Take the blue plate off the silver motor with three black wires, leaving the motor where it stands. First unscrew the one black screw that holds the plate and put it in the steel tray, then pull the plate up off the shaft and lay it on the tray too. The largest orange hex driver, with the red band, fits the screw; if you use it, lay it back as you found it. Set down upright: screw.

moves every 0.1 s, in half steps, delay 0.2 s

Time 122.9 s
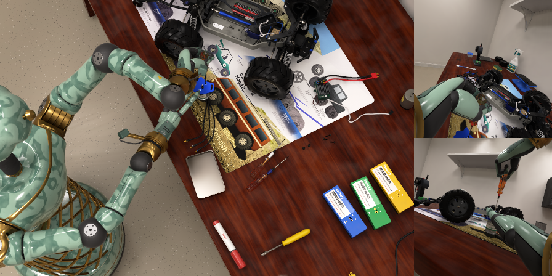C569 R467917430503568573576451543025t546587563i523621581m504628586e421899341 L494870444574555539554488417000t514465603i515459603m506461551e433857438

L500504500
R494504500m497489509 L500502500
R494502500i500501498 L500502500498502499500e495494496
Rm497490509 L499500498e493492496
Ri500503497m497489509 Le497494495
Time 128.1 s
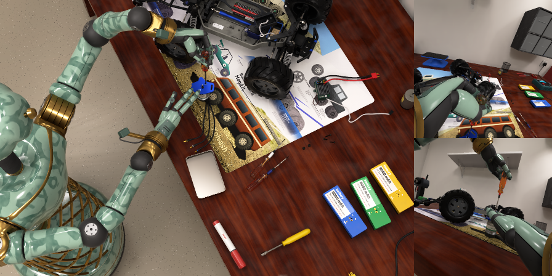C569 R467917431503569573576451543024t546587563i522620581m504629586e421899341 L493869440543555429421485440000t513465603i515458604m506461552e420882470

L497498497500534500500
Rm497496504 L494500498500536500500
L494500498501536498500
L496500499501534498500
L496500499502534501500
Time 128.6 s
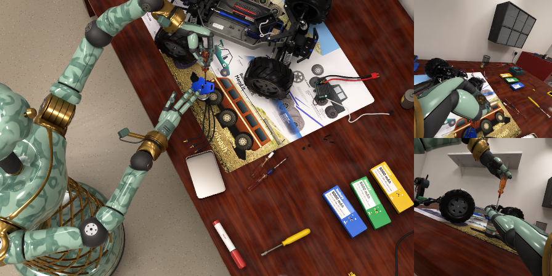C569 R467917431503569573576451543024t546587563i522620581m504629586e421899341 L492869439516555418406484471000t513465603i515458604m506461552e422880468

L496500499502534501500
L495500496501526498500
L495500496501512498500t503474486i504520489
Lt503475487i503519490
Rm497497503 L494502498500500500500t503477488i503517491
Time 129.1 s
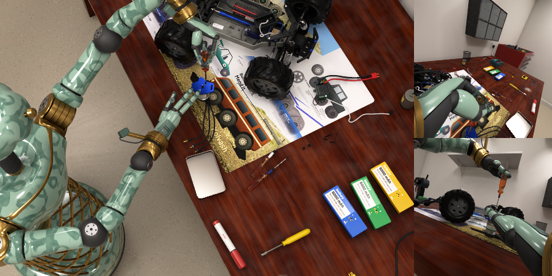C569 R468917430503569573576451543024t546587563i522620581m504629586e421899341 L491869439491555417401485501000t513465603i515458604m506461552e430872459

hold
hold
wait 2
Rm498496504
L493502496
hold
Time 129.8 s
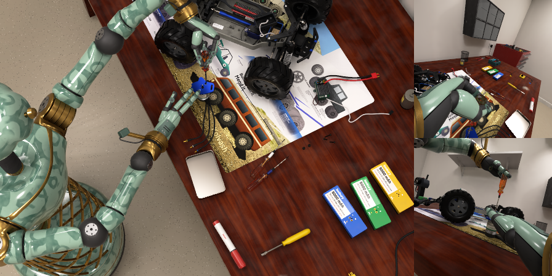C569 R467917431503569573576452543025t546587563i522620581m504629585e421899341 L491869439490555417401485502000t513465603i515458604m506461552e430872458

Rm497496505
L495500496
hold
hold
Rm498497503
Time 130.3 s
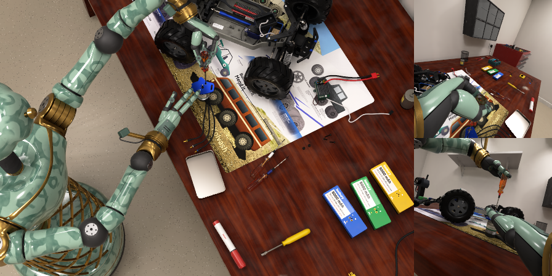C569 R467917430503569573576452543025t546587563i522620581m504629586e421899341 L491869439490555417401485502000t513465603i515458604m506461552e430872459

Rm498496504 L497504497
Rm497497503 L497506497
L494506498500498500500
L496506499499484502500t503474486i504520488
L500506500499470502500t504471483i505523486
Rm498496504 L501506498500462500500t504468480i505525483
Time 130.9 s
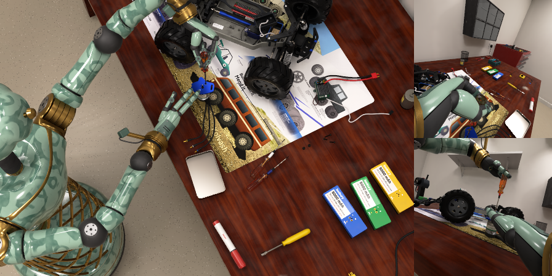C569 R467917430503569573576452543025t546587563i522620581m503629586e421899341 L491869439490555417401486502000t513465603i515458604m506461552e429873460

L499506498500462500500i505525484
L501506498500462500500
L500506500499460502500i505524484
Rm499496505 L500506500498462501500t505468480
L501506498498462499500
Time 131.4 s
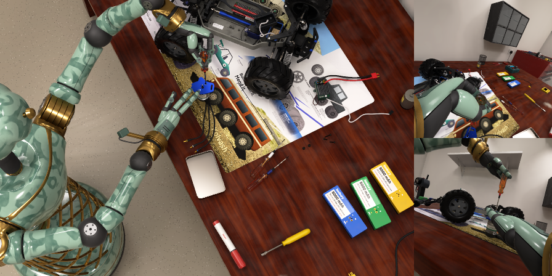C569 R467917431502569573576452543025t546587563i522620581m503629585e421899341 L492869439518556419406486470000t513465603i515459603m506461551e421880468

L501506498500462500500
Rm499496504 L500506500499462502500i505524485
Rm499497503 L502506501499462502500e507508498
L502506501500460500500
Rm499495505 L500506500498460499500i505524484
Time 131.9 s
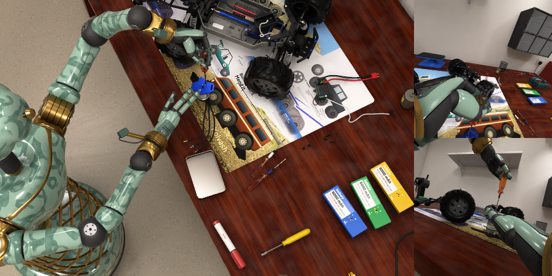C569 R467917430502569573576452543025t546587563i522620581m504629585e421899341 L493869440546555430423485438000t513465603i515459603m506461551e419883470

L500506500498462499500
L500506500499462502500
Rm498495505 L500506500499462502500
L500506500500462500500
L499506502500462500500
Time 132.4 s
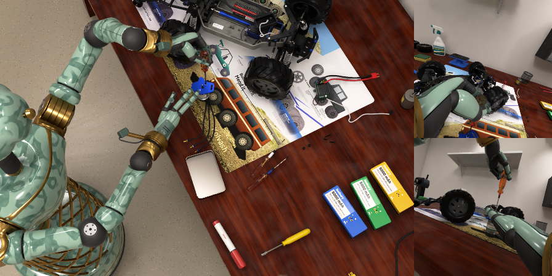C569 R467917430502569573576452543025t546587563i522620581m504629585e421899341 L494869441568555451450485414000t513465603i515459603m506461551e422880468

Rm498495505 L499506502500460500500
L500506500498460499500
L500506500498462499500e512468472
Rm498495506 L499506502499462502500
L499506502499460502500i505523485
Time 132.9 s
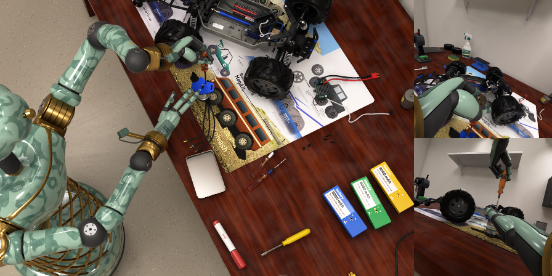C569 R467917430502569573576452543025t546587563i522620581m504629585e421899341 L495869442581555479484485402000t513465603i515459603m506461551e426873462

L500506500500460500500
L499506502500462500500
Rm498495505 L499506502500462500500e513474460
Rm498496504 L499508502500462500500e509466455
L499508502500462500500e508468448
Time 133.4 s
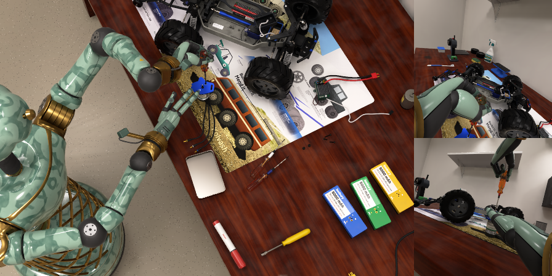C569 R467917430503569573576452543025t546587563i522620581m504629586e421899341 L495869443583555509520485403000t513465603i515459603m506461551e430865453

Rm498495505 L499508502500460500500e509474444
Rm498495505 L499506502500464500500e511480445
L499506502500478500500t505468480
hold
hold
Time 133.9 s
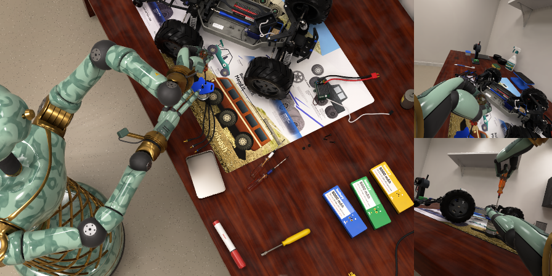C569 R467917430502569573576452543025t546587563i522620581m504629586e421899341 L494869445574555537553485416000t513465603i515459603m506461551e432857439

hold
L500504500
L500502500e498496493
L500498500
L498496499501506498500
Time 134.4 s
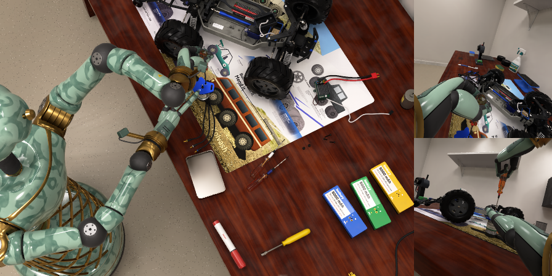C569 R467917430503569573576452543025t546587563i522620581m504629586e421899341 L494869445573555540556485418000t513465603i515459603m506461551e432857438

L496496499501518498500t505470482i504521487
L495496496500530500500t504476488i503514493m500501501
Rm497496504 L495498496500536500500
L497498497500538500500t505473485i504518490
L499500498500538500500t505470483i505522487
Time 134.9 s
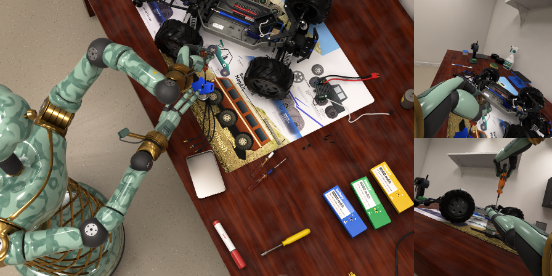C569 R467917430503569573576451543024t546587563i522620581m504628586e421899341 L494869445578555530544485412000t513465603i515459603m506461552e428855442

Rm497496504 L499500498500538500500t505471484i505521488
L499500498500538500500t503476488i503516492
L497500497500536500500e492534543
L497498497500536500500e501546542
L499500498500538500500e502550538
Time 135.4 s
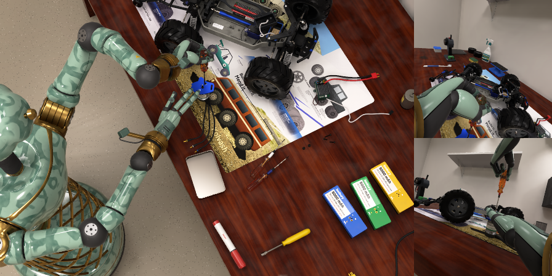C569 R467917431503569573576451543024t546587563i522620581m504628586e421899341 L495869443583555499509485402000t513465603i514458604m506461552e422859454

L499500498500538500500e501548532
L497498497501536498500e503546528
L497500495501536498500
L497500497500536500500e501540519
L497500497500538500500
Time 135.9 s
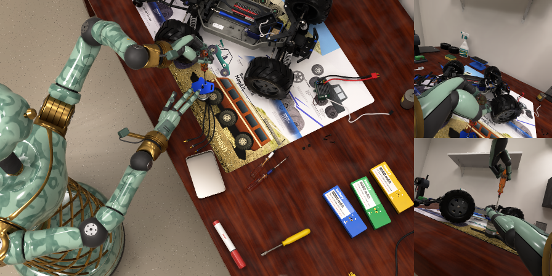C569 R467917431503569573576451543024t546587563i522620581m504628586e421899341 L494868442578555470474485405000t513465603i515458604m506461552e421872464

L499500498500538500500e499532512
L497498497500536500500
L497500497502536501500
L497498497501538498500
L497500497500538500500
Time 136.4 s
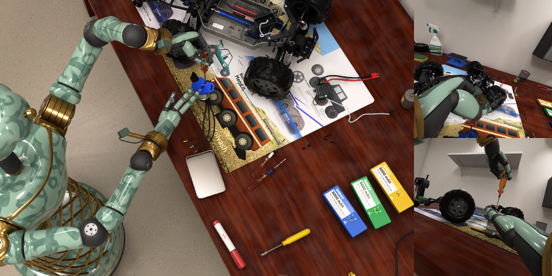C569 R467917431503569573576451543024t546587563i522620581m504628586e421899341 L494869440562555444442484420000t513465603i515458604m506461552e421881469

L496500499500536500500
L497500497500536500500i503517491
L497500497500538500500
L495498496501538498500
L494498498502536499500
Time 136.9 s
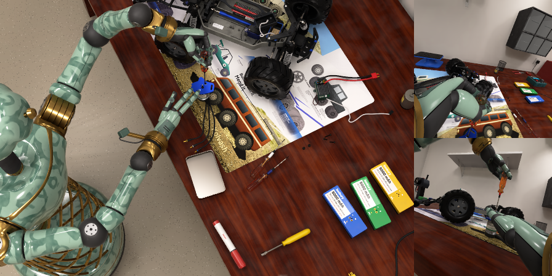C569 R467917431503569573576451543024t546587563i522620581m504628586e421899341 L493869439538555426417484446000t513465603i515458604m506461552e420883469

L496500499502536501500
L497500497500538500500
L495500496500538500500
L494500498502536501500
L496500499502534499500t504473485i504520489
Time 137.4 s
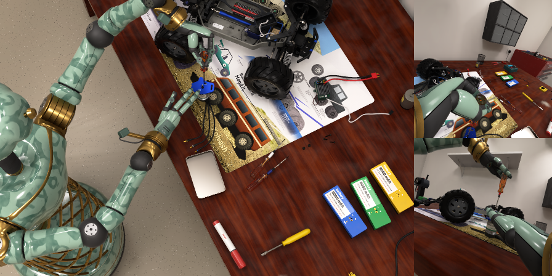C569 R467917431503569573576451543024t546587563i522620581m504628586e421899341 L491868439509555417403485479000t513465603i514458604m506461552e423879466

L497502497501522498500t504475486i504518490
Lt504472484i504521488
Lt503477488i503516491
Rm496496505
hold
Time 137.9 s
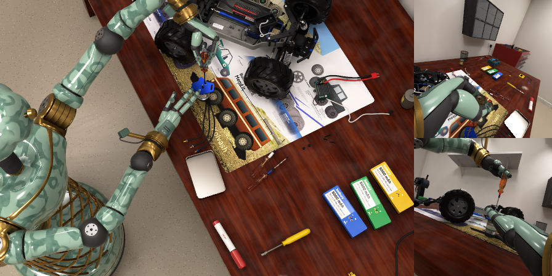C569 R467917430503569573576451543024t546587563i522620581m504628586e421899341 L491869439489555417401485503000t513465603i514458604m506461552e430872458

Rm496497504 Li503516492
L496502499
Rm497495505 L498502501
Rm497493507 L498502501
Rm497497503
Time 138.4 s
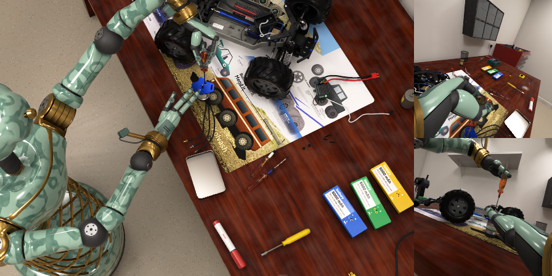C569 R467917430503569573576451543025t546587563i522620581m503629586e421899341 L491869439490555417401485503000t513465603i514458604m506461552e430872458

Rm497496504 L496500499
hold
Rm497497504
Rm497498502
Rm497497503
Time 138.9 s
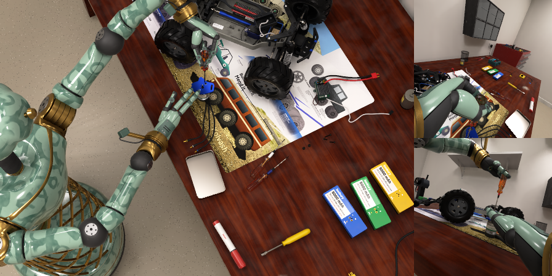C569 R467917431503569573576451543025t546587563i522620581m503629586e421899341 L491869439490555417401485503000t513465603i514458604m506461552e430872457

Rm497496504 Lt503478489i503516492
Rm497497503 L497500495498500499500t503480491i503514494
Rm497498503 Lt502481491i502512494
Lt502482492i502512495
L495500496t502483492i501511495
Rm497498503 Lt502484493
Rm497497503
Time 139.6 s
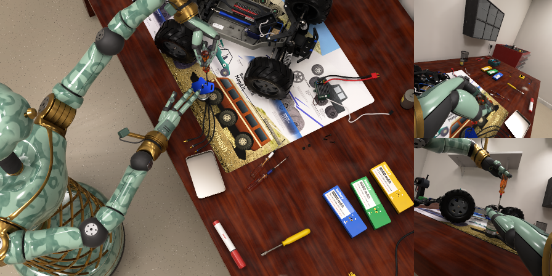C569 R467917431503569573576452543025t546587563i522620581m503629585e421899341 L491869439490554417401485503000t513465603i518458604m506461552e431872457

Lt503484493i502511495
Li502510496
hold
Rm497498501 Lt502485494
L497502497499498498500
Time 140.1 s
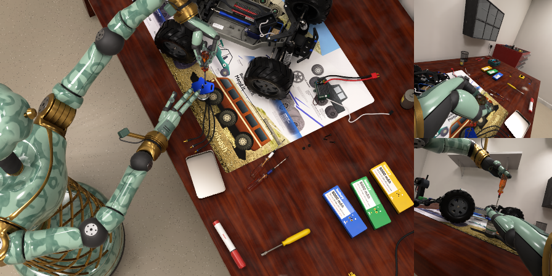C569 R467917430503569573576451543024t546587563i522620581m504628587e421899341 L491868439490555417401485503000t513465603i514457604m506462552e430872457

Rm497498501
Rm497499500 L496500499
Rm497499500
Rm498498500
Rm498498499
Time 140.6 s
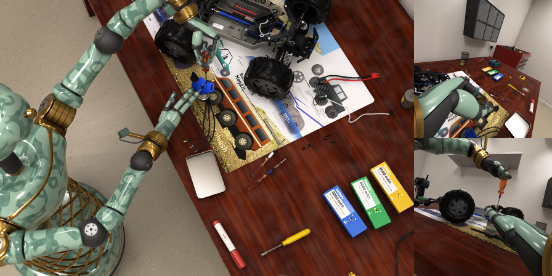C569 R467917431503569573576451543024t546587563i522620581m503628587e421899341 L491869439491554416401486502000t513465603i515457604m506462552e430873459

Rm498499499
Rm498497500
Rm498498501 L495500496
hold
Rm498498502
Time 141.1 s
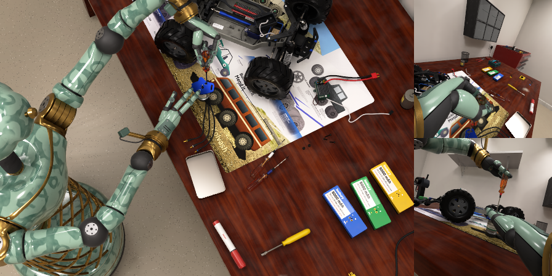C569 R467917431502569572576452543025t546587563i522620581m504629583e421899341 L492869439491554416401486502000t513465603i515457604m506462552e430873458

Rm498498503 Lt502483492i502513494
L492500498501498498500t502481491i502515493
Rm498498504 L490500499502496499500t502480491
L490500499502496501500
R494498498m498497504 L492502498500496500500
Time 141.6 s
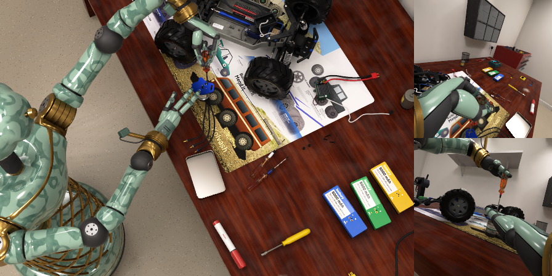C569 R467917431502569572576452543025t546587563i522620581m504629583e421899341 L491869439492555417401487501000t513465603i515457604m506461552e429873459

hold
Rm498496505
Li501515492
Rm498497504
R492502498m498497504
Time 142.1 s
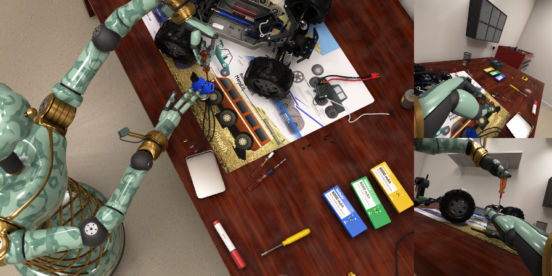C569 R467917431502569572576452543024t546587563i522620581m503629585e421899341 L491869440494555417401487499000t513465603i516457604m506461552e428874461

Lt503480491
Rm498497503 Li502514493
Rm498497503
L494500498501500502500
hold
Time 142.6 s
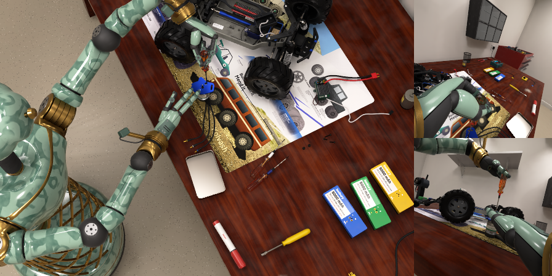C569 R467916431502569573576452543024t546587563i522620581m503629586e421899341 L491869440494555417401487499000t513465603i515458604m506462552e428874461

L494500498
Rm498498503 L494500498500502500500
L494502498
L495504496
Rm499495505
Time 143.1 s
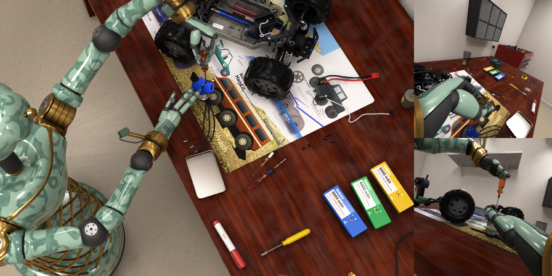C569 R467917431502569573576452543025t546587563i522620581m503629586e421899341 L490869440492555417401485499000t513465603i515458604m506462552e428874461

Rm499494506 Lt503479489i502516492
Rm499495505 Lt503480490i502514493
Rm498498502 Lt504478488i503517491
Rm498499501 Lt505474485i504521488
L496502499t505473484i505522487
L496502501
Rm498498502
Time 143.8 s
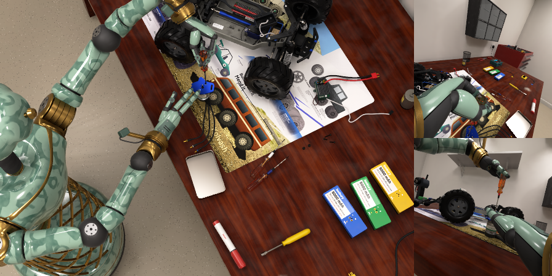C569 R467917431502569573576452543025t546587563i522620581m504629586e421899341 L490869440492555417401486500000t513465603i514458604m506462551e428874461

hold
hold
Rm498497503 L495500496499496502500
L495500496500492500500t504473485
L496500499500488500500
L496500499500486500500
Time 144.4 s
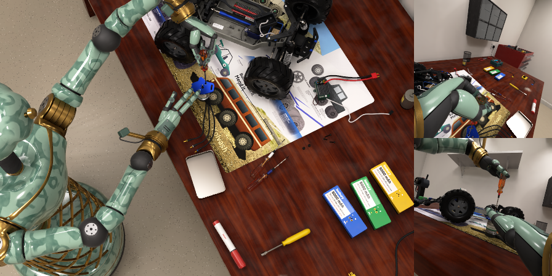C569 R467917431502569572576452543025t546587563i522620581m504629585e421899341 L490869440493555417401485498000t513465603i514458603m506461551e428874461

L497500497500486500500t504475487i504519490
L495500496500488500500t503481491i503514494
L494500498500488500500
L496500499500490500500i503515493
Rm498497503
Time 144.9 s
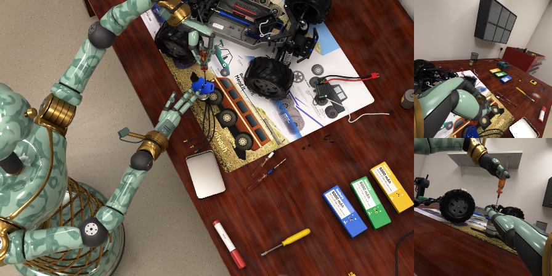C569 R467917431502569572576452543025t546587563i522620581m504629585e421899341 L491869440503555417402485486000t513465603i514457604m506461551e424878466

L497500497
hold
Rm498497504
Rm498496504
Rm498497504
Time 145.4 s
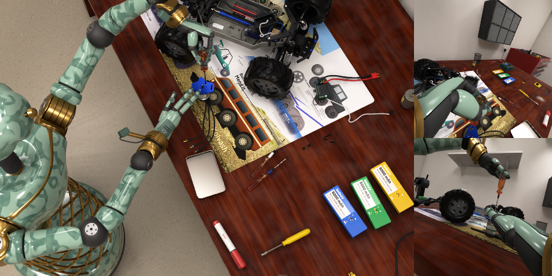C569 R467917431502569572576452543025t546587563i522620581m504629585e421899341 L491869440507555417403485482000t513465603i514457604m506461551e423879467

hold
L498498499
Rm498497503
Rm498498502
hold
Rm498497503
L497500497
L499502496501500502500
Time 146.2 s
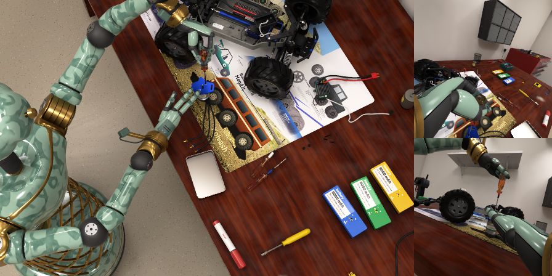C569 R467917431502569572576452543025t546587563i522620581m504629585e421899341 L491869440507555417403485482000t513465603i514457604m506461551e423878466

L499502496501498502500
L497502497502494501500
L496502499500486500500
L498502499500474500500
L498502499500466500500
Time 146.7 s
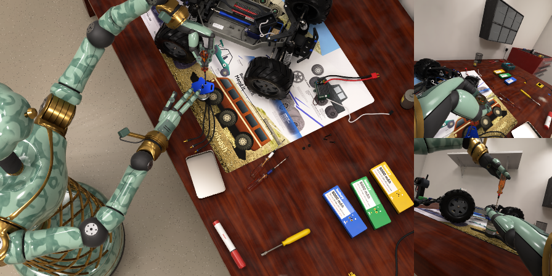C569 R467917431502569572576452543025t546587563i522620581m504629586e421899341 L491869440511556418404484477000t513465603i514457604m506461551e422879467

L496502499500462500500t502478489i504518490
R494502498 L499502498500462500500t503475487i505521488
L499502498500464500500t503473485i505523486
L498502499500464500500
L498502499499462502500
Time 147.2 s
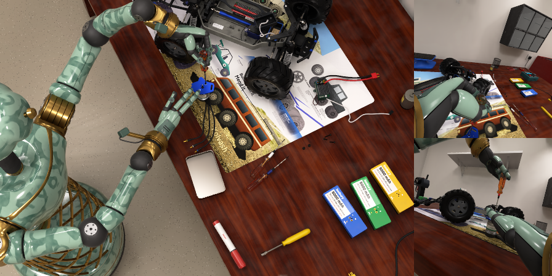C569 R467917431502569572576452543025t546587563i522620581m503629585e421899341 L492870440536556425416485448000t513465603i514458604m506461551e420883470

L498502499498462501500e509504496
L498502499500464500500
Rm499496504 L498502499500464500500t503479490i503516492
L499502498500464500500t503478489i503516491
L500502500500472500500t504475487i504519489
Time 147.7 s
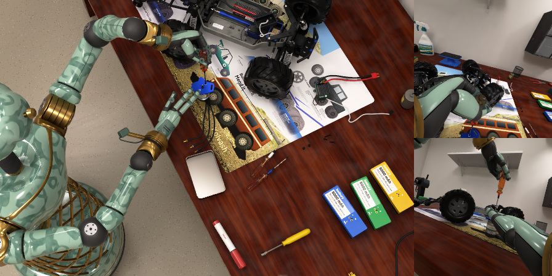C569 R467917431502569572576452543025t546587563i522620581m503629585e421899341 L493870441560556442439485422000t513465603i515458603m506461551e420883469

L498502499500486500500t504472485i505522487
hold
hold
hold
Rm498496505 L499502498500488500500
L498502499499474502500
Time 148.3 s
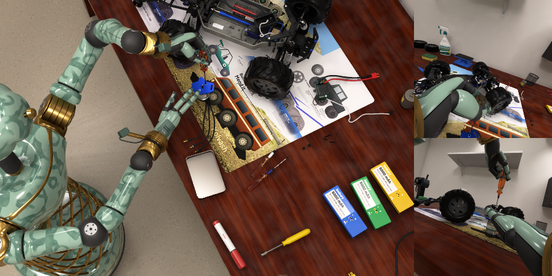C569 R467917431502569572576452543025t546587563i522620581m504629585e421899341 L493870441569555453453485413000t513465603i514458603m506461551e422880468

L498502499499466502500
Rm498496504 L500504500499466502500
Rm498497503 L508504508492480506500
Rm498497503 L515504521484494512500
Rm498496504 L518506526481500515500
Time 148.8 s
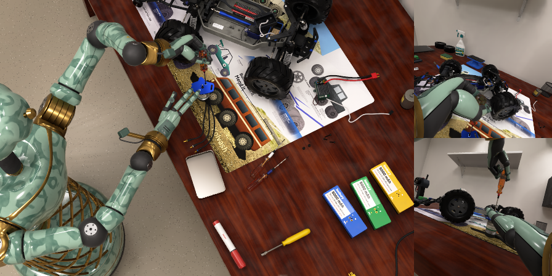C569 R467917430502569573576452543025t546587563i522620581m504629586e421899341 L494870442577556470474484405000t513465603i514458603m506461551e424876465

Rm498496504 L518508524481500517500
L518510524481500515500
R494502498 L518512524479500515500
L518514524479500515500
L517514521482500514500
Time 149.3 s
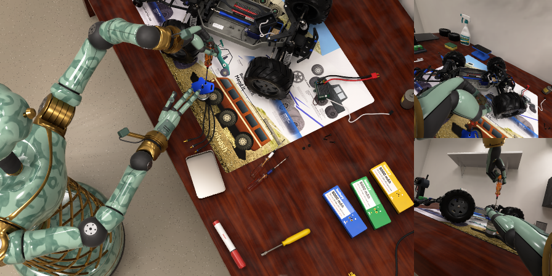C569 R467917431502569572576452543025t546587563i522620581m503629586e421899341 L498871448571560462480465408000t513465603i514458603m506461551e426873462

L509510511489500509500
hold
hold
hold
L491500487508502492500
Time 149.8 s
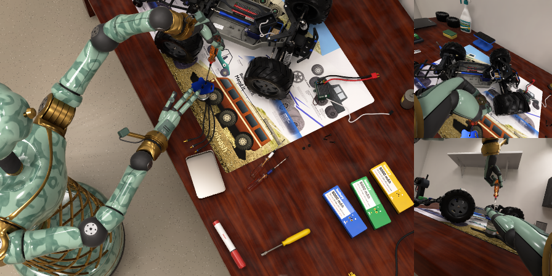C569 R467917431502569573576452543025t546587563i522620581m504629585e421899341 L502872453565561454485452414000t513465603i514459603m506461551e428871459

L482496476516502486500
L478494473518500486500
L479496471520500487500
L479498471519500485500
Rm499496505 L478498473519500485500
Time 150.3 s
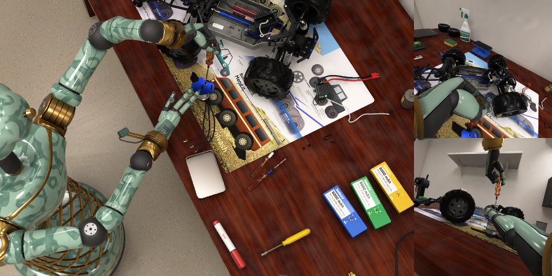C569 R467917431502569573576452543025t546587563i522620581m504629585e421899341 L499871449570560462480464409000t513465603i514458603m506461551e426873462

L478500473518500486500
L480502476518500488500
Rm498497504 L488504484512498493500
Rm498496504 L495506495503492497500
Rm498495505 L498506499500482500500
